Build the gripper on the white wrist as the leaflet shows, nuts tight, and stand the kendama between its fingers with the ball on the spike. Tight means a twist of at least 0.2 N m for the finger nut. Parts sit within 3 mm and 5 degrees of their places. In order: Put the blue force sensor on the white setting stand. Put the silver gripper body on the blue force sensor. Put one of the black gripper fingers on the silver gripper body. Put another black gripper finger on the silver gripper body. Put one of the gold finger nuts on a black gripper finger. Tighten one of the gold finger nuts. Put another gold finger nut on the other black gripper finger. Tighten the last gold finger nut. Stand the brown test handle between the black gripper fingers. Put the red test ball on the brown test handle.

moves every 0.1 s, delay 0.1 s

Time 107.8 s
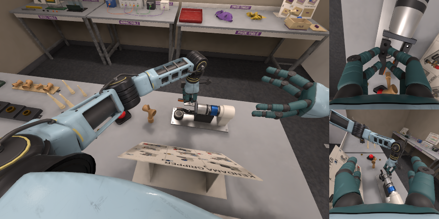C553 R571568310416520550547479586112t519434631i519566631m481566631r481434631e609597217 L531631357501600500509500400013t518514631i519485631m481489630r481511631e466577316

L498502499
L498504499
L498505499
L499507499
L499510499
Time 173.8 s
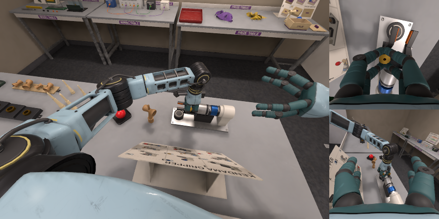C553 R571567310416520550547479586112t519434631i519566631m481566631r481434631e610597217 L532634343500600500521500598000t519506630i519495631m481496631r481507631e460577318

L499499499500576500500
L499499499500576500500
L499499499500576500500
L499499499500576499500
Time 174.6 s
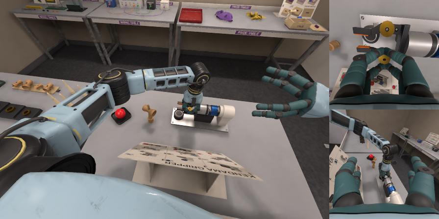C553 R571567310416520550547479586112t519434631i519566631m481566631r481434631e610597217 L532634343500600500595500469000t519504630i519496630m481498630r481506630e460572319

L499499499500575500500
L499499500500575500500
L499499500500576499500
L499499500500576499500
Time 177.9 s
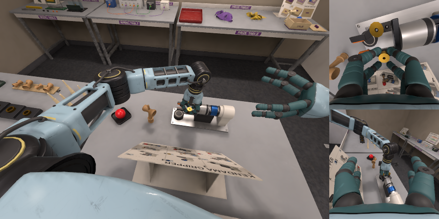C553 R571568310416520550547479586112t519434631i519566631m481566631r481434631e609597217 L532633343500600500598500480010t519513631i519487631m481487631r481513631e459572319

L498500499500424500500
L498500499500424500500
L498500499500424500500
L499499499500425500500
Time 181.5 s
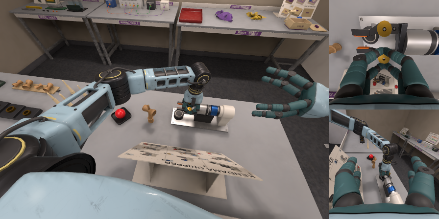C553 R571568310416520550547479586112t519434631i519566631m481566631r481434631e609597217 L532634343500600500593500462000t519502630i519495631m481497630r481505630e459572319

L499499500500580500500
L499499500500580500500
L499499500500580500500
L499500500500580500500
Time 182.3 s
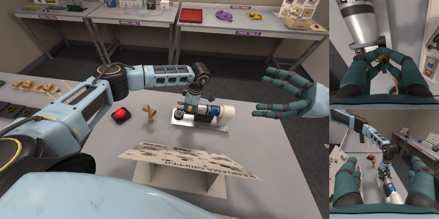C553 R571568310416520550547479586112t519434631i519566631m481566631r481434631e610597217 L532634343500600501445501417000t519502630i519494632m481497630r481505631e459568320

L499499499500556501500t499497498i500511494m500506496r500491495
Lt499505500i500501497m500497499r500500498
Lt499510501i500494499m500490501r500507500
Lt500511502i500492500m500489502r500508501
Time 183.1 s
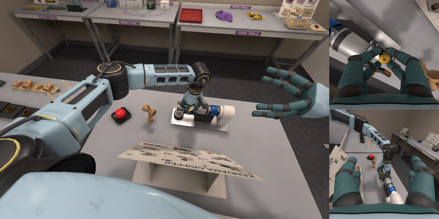C553 R571568310416520550547479586112t519434631i519566631m481566631r481434631e609597217 L532634343500600500412500453011t519514631i519487631m481486631r481514631e460567320

hold
Lm500501500
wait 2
L498498500500477499500
L498496500499454499500
L498496499499434499500
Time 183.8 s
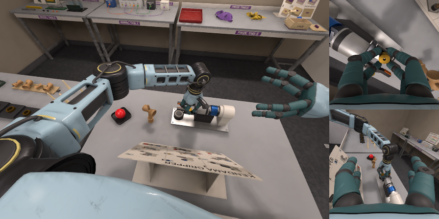C553 R571568310416520550547479586112t519434631i519566631m481566631r481434631e609597217 L532634343500600500417500444010t519513631i519487631m481487631r481513631e459567320

L498497499499427499500e499507499
L498499499500425500500
L498499499500425500500
L498499499500425500500
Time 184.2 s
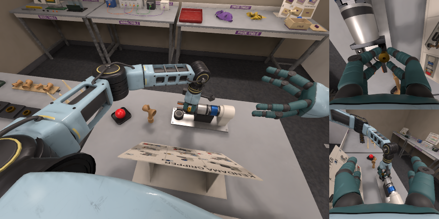C553 R571567310416520550547479586112t519434631i519566631m481566631r481434631e609597217 L532633343500600500482500402010t519513631i519487631m481487631r481513631e459569320

L498499499500425500500
L498500499500425500500
L499500499500425500500
L499500499500425500500
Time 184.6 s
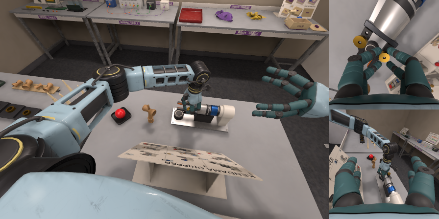C553 R571567310416520550547479586112t519434631i519566631m481566631r481434631e609597217 L532633343500600500560500420010t519513631i519487631m481487631r481513631e459570320

L499499499500425500500
L499499499500425500500
L498499499500425500500
L499499499500425500500
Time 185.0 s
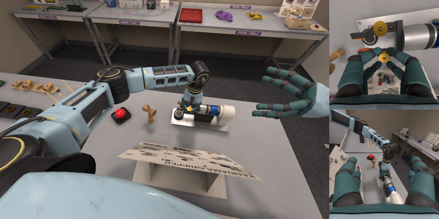C553 R571567310416520550547479586112t519434631i519566631m481566631r481434631e609597217 L532633343500600500600500491010t519513631i519487631m481487631r481513631e459572319

L499500499500425500500e502510496
L499500499500425500500
L498500499500424500500
L499499499500425500500
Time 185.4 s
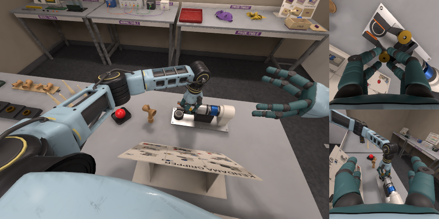C553 R571568310416520550547479586112t519434631i519566631m481566631r481434631e609597217 L532633343500600500574500567010t519513631i519487631m481487631r481513631e459575318

L499499499500425500500
L499499499500425500500
L499500499499425500500
L498500499499425500500
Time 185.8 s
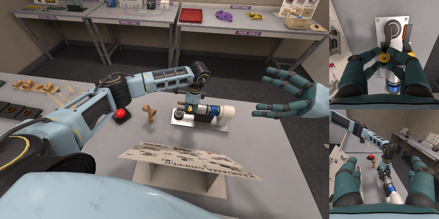C553 R571568310416520550547479586112t519434631i519566631m481566631r481434631e609597217 L532633343500600500500500600010t519513631i519487631m481487631r481513631e459578317

L498499500499425500500
L498500500500424500500
L499500499500424500500t500494500i500504500m500505500r500495500
L499501499500425500500
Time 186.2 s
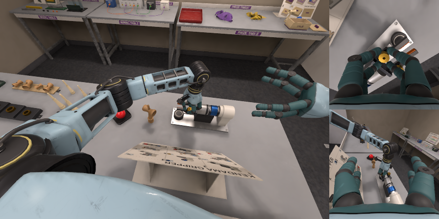C553 R571568310416520550547479586112t519434631i519566631m481566631r481434631e609597217 L532633343500600500426500567010t519513631i519487631m481487631r481513631e460580316

L499503499500429500500t500494500i500504500m500505500r500495500
L499502500500450500500t500495500i500504500m500505500r500495500
L498502499500474500500i500504500m500505500r500495500
L498500499500495500500t500499500i500504500m500501500
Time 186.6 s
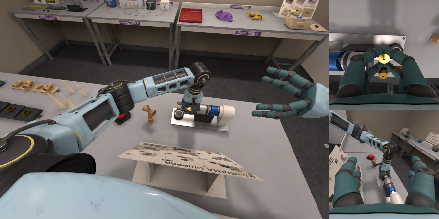C553 R571568310416520550547479586112t519434631i519566631m481566631r481434631e609597217 L532634343500600500400500503000t519506632i519492631m481492632r481507631e461582315

L498500499500508499500t500495498i500504498m500506497r500495498
L499500499500530499500t500492496i500509496m500511495r500491495
L499500499500552500500t500491496i500511495m500513494r500489494
L499499499501569500500r500489494
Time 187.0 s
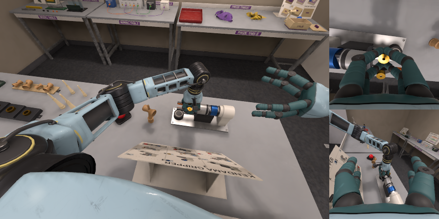C553 R571568310416520550547479586112t519434631i519566631m481566631r481434631e609597217 L532634343501600500401501516000t519504631i519492631m481494631r481506631e460582315

L499499499501577500500t500491496i500513494m500513494r500487494
L499499499501579500500i500514493m500514493r500486493
L498499499500580500500t500491495i500515492m500515492r500485492
L498499500500580500500i500515493
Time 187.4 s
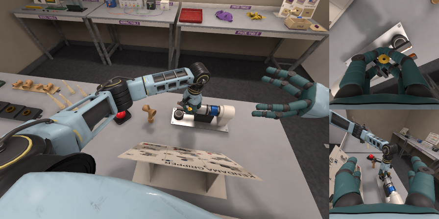C553 R571568310416520550547479586112t519434631i519566631m481566631r481434631e609597217 L532634343500600500446500584000t519504631i519493631m481497630r481504630e459578317

L498500500500580500500m500513493r500487493
L498499499500580500500
L498499499501580500500
L498499499501580500500r500486493
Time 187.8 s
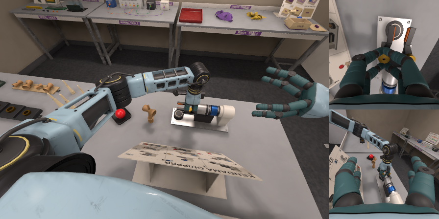C553 R570568310416520550547479586112t519434631i519566631m481566631r481434631e609597217 L532634343500600500530500595000t519502630i519494631m481497630r481505630e459575318

L499499499501580499500
L499499499500580500500m500512494
L498500500500580500500e502496501
L498500500500580500500
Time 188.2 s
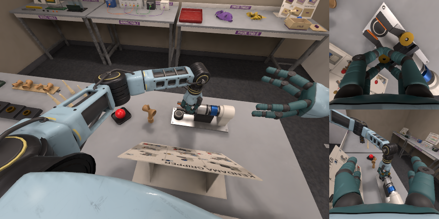C553 R571568310416520550547479586112t519434631i519566631m481566631r481434631e609597217 L532634343500600500593500537000t519502630i519494631m481496630r481506631e459573319

L498500500500580500500
L499500500501580499500
L499499500500580499500
L499499500500580499500
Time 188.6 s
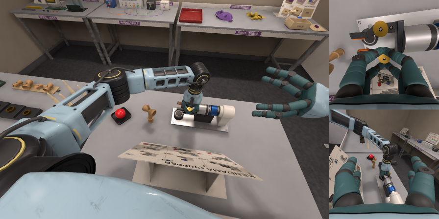C553 R571568310416520550547479586112t519434631i519566631m481566631r481434631e609597217 L532634343500600500587500451000t519503630i519492631m481496630r481507631e459571319

L499500500500580500500
L499500500501580500500
L499500499501580500500
L499500499500580500500
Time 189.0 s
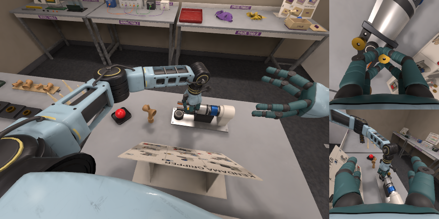C553 R571568310416520550547479586112t519434631i519566631m481566631r481434631e610597217 L532634343500600500518500402000t519503630i519492632m481496630r481507631e459569320

L499500499500580500500
L499499500500580500500
L499499499500576500500
L499500499500555500500t499496498i500511494m500508495r500489494
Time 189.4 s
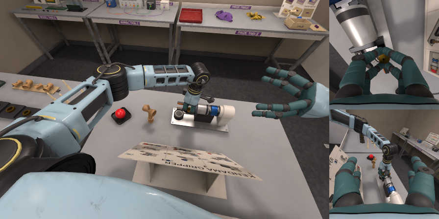C553 R571568310416520550547479586112t519434631i519566631m481566631r481434631e609597217 L532634343500600500435500424000t519503630i519492632m481496630r481507631e459568320

L499500499500532500500t499504500i500502498m500498499r500499498
Lt499509501i500496499m500492500r500506499
Lt499509501i500495500m500492501r500506500
Lt500507501
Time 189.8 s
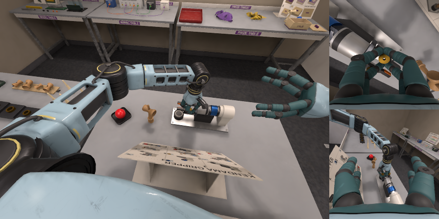C553 R571568310416520550547479586112t519434631i519566631m481566631r481434631e609597217 L532634343500600500412500453002t519509630i519491631m481491630r481509630e459567320

hold
Lt500501500
hold
hold
L498497499500477500500
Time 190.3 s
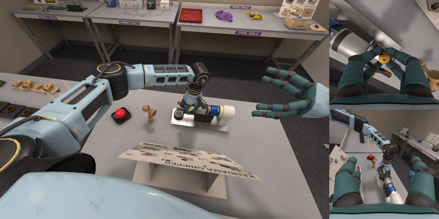C553 R571568310416520550547479586112t519434631i519566631m481566631r481434631e609597217 L532634343500600500411500454010t518513631i519487631m481487631r481513631e459567320

L498496499500453500500
L498496499500434500500
L499497499500427500500
L499499499500425500500
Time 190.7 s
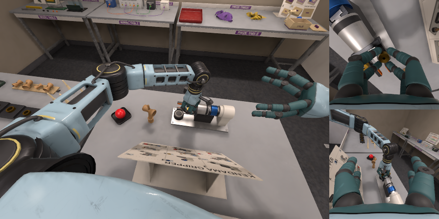C553 R571568310416520550547479586112t519434631i519566631m481566631r481434631e609597217 L532633343500600500452500412010t518513631i519487631m481487631r481513631e459568320

L499499499500425499500
L498499499500425499500e501508499
L498499499500425499500
L498499500500425500500
